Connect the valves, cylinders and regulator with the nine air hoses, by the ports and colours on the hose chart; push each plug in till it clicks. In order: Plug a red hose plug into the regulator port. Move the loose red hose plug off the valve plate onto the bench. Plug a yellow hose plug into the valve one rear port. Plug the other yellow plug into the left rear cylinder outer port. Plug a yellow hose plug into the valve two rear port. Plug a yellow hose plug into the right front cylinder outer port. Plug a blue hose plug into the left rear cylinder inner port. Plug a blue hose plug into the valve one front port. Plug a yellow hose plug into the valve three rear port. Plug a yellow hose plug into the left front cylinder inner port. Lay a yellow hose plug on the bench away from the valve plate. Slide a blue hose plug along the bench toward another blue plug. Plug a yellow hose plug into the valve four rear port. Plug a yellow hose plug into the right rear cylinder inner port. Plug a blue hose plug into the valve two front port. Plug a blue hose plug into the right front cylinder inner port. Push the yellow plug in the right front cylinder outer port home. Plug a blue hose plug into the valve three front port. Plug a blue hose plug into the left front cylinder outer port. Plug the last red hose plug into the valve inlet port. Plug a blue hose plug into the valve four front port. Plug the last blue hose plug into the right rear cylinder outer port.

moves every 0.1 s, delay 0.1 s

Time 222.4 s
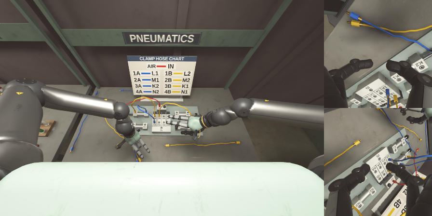C557 R529647304437578502429442540030t500476645i523602629m500523647r477599632e637562277 L463673296503600496433505574021t500523629i523397629m500484631r477397629e393568304 E500557

R524506483474516506500 L548516499500520499500t500496500
R524507483474516505500 L548517499499520499500t500501500m500501500
R522506485476514504500 L547517499499520500500t500498498i500502502m500506497r500502502e555513513
R513503491485509503500 L548516499500520500500t500499500i500500501m500499500r500501500e556510510
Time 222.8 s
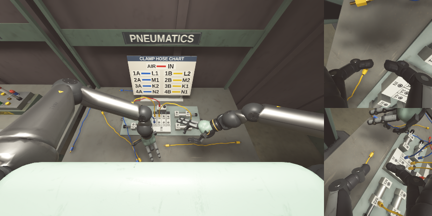C557 R539650298430571490448459575030t500476645i523602629m500523647r477599632e642561265 L485680296502600494459506591018t500520629i523397629m500485631r477397629e416576314 E500557

L547516499500520499500t500498499m500501499e553509505
R499500499499500500500 L547516499499520499500t500498500m500497501r500499499
L543515499500518499500t500498500
R498499499 L526509499500511500500i500499499
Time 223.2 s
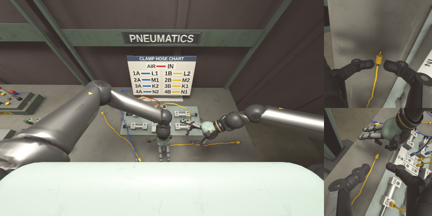C557 R541651296428568487453465581030t500476645i523602629m500523647r477599632e643561263 L506688296501600493488507599015t500518628i523399630m500486630r477398629e440581317 E500557

L509502499500504500500
hold
Li500498498
hold
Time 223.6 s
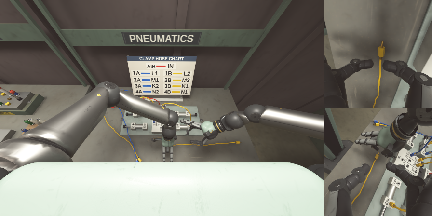C557 R541651296428568487452465581030t500476645i523602629m500523647r477599632e642561263 L510689296500600493495507600015t500517628i523399631m500485630r477397629e448582316 E500557

L499500499
R499500499
L499500499
hold
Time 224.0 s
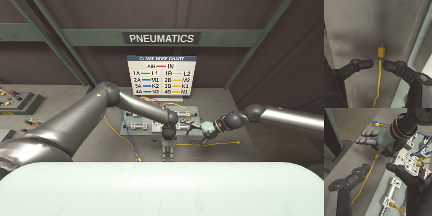C557 R541651296428568487452465581030t500476645i523602629m500523647r477599632e642561263 L510689296500600493494507600015t500517628i523399631m500485630r477397629e448582316 E500557

L498500499
hold
hold
L492516500500499500500
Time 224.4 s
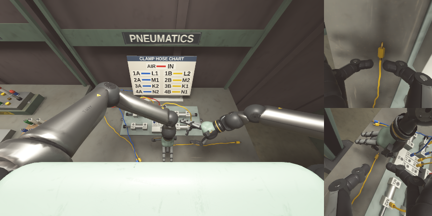C557 R541651296428568487452465581030t500476645i523602629m500523647r477599632e642561263 L510689296500600493494507600015t500517628i523399631m500485630r477397629e448582316 E500557

L486531501500498500500
L488529501
L494518500
L498513499
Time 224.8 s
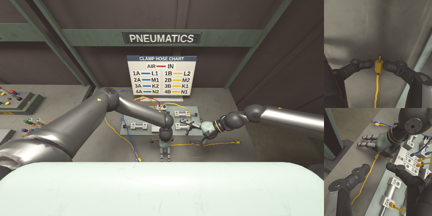C557 R541651296428568487452465581030t500476645i523602629m500523647r477599632e643561263 L506700297500600493492507599015t500517628i523399631m500485630r477397629e446587314 E500557

L499511499
L500507499
hold
hold
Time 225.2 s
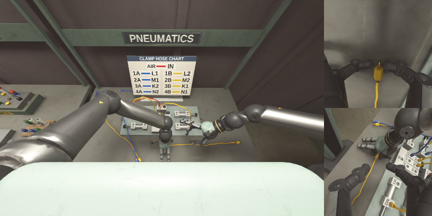C557 R541651296428568487452465581030t500476645i523602629m500523647r477599632e642561263 L506704297500600493493507599015t500517628i523399631m500485630r477397629e446590312 E500557

hold
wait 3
L500498499
hold
L499499499
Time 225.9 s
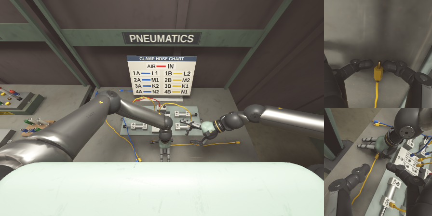C557 R541651296428568487452465581030t500476645i523602629m500523647r477599632e642561263 L506704297500600493493507599015t500517628i523399631m500485630r477397629e446590312 E500557

hold
Lt500499500i500498498m500501500
Lt500495500m500504500
hold
Lm500504500
Lt500497500m500504500
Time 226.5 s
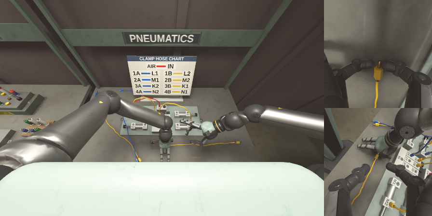C557 R541651296428568487452465581030t500476645i523602629m500523647r477599632e642561263 L506704297500600493493507599009t500514629i523400631m500487630r477397629e446590312 E500557

Lt500497500m500504500
Lt500497500m500504500
Lt500496500m500504500
Lt500498499i500498498m500504498r500501501
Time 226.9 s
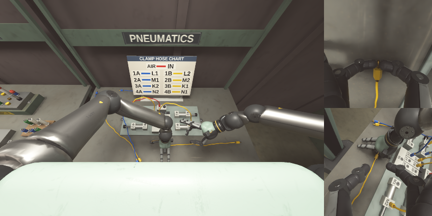C557 R541651296428568487452465581030t500476645i523602629m500523647r477599632e642561263 L506704297500600493493507599002t500511629i523400631m500491630r477397629e446590312 E500557

Lt500491493i500501500m500515489r500505504
R497500499 L499498499t500494495i500502502m500512492r500506505
R490502498 L499489499t500495497i500502501m500509496r500506505
R483504496 L500479499501499498500m500509495r500505504
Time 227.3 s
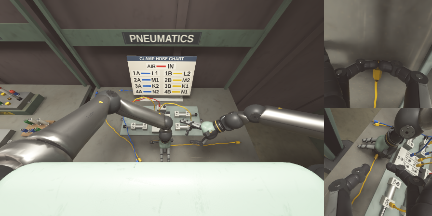C557 R541651296428568487452465581030t500476645i523602629m500523647r477599632e642562264 L506703297500600493493507599000t500510628i523403634m500493630r477401632e446590312 E500557

R480505495 L502473498502497495500t500494497m500510494r500505504
R479505496 L505469497504494492500i500498499m500511493r500504503
R479505496 L509465495506490486500e471488504
R479505495 L514459493508487480500t500493495m500512492r500502501e460490501
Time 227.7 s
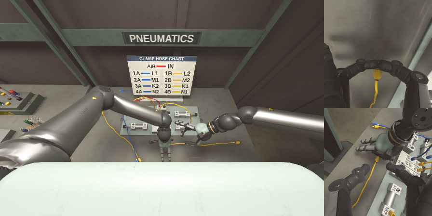C557 R533653295428568487452465581030t500476645i523602629m500523647r477599632e640565269 L508693296507600497488504599000t500510628i523406637m500493630r477407637e440585315 E500557

R479505495 L515457491508485477500e456495496
R481505496e491506516 L514460492507486478500t500492495i500501501m500514491r500502501
R488503497e494503511 L509475495504491486500
R496500499 L503492498t500491495m500515490r500502501
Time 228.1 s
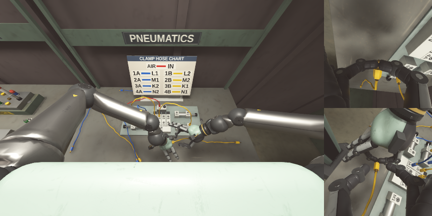C557 R525655293428568487452465581030t500476645i523602629m500523647r477599632e637569275 L515674294536593513468499595000t500510628i523404635m500493630r477409638e423582314 E500557

hold
L500500499500500499500t500490494m500516489r500502501
Lt500490493m500517487r500502501
hold
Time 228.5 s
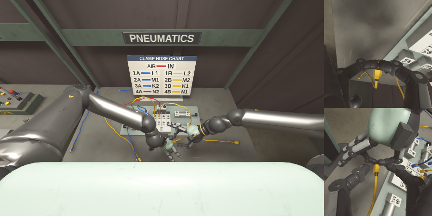C557 R524656293428568487452465581030t500476645i523602629m500523647r477599632e636569276 L516672294539591515465500594000t500510628i523405636m500493630r477411639e420583313 E500557

Lt500489492i500501501m500519486r500502501
L499499499
Lt500488492i500502501m500520485r500502502
hold
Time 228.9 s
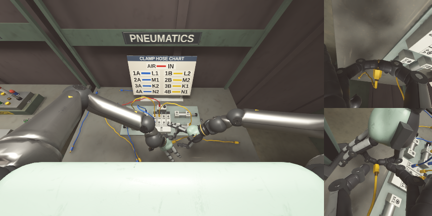C557 R524656293428568487452465581030t500476645i523602629m500523647r477599632e636569276 L516672294540591515465500594000t500509628i523406636m500493630r477413640e420583313 E500557

Lt500487491i500501501m500521484r500502501
R499500499501500500500 Li500504503m500522483r500502501
R498507500504499501500
R497515502507497503500 Lt500486490i500502501m500523482r500502501
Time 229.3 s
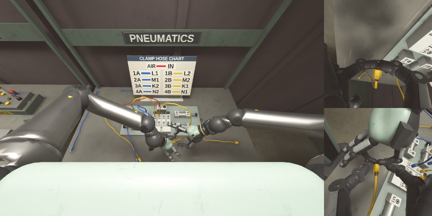C557 R524656293428568487452465581030t500476645i523602629m500523647r477599632e636569275 L516672294540591515465500594000t500509628i523408638m500493630r477415642e420583313 E500557

R497519503509497505500
R496520502510497505500 Lt500485489i500500499m500524480r500502501
R496519502510497505500 Li500503502r500502501
R497518502510497504500 Li500505503m500525479r500502501
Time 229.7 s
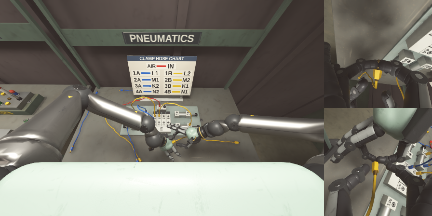C557 R523663295424565492451452573030t500476645i523602629m500523647r477599632e635573275 L516672294540591515465500594000t500509628i523411639m500493630r477417643e420583313 E500557

R498512501 Lt500484488i500506503m500526478r500502501
R498503500502500501500
Li500504502m500527477r500502501
Lt500483487i500504502m500527476r500502501
